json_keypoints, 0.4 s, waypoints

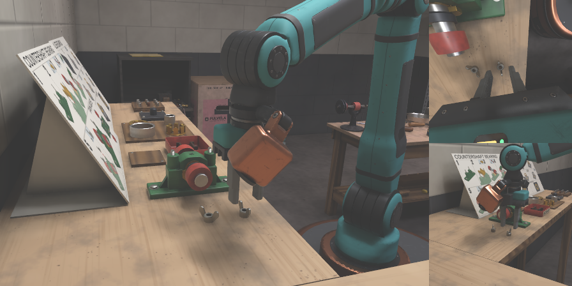R 541 334 43, 0 0 -100, -97 -25 0, 36. Camera 690 877 310, -16 -94 -30, -99 16 3
{"arm": {"points": [540.8, 334.1, 163.5, 568.4, 341.0, 43.6, 514.3, 327.0, 43.4]}}

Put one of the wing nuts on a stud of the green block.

{"arm": {"points": [541.7, 333.0, 135.8, 569.2, 340.0, 15.9, 515.1, 326.1, 15.7]}}
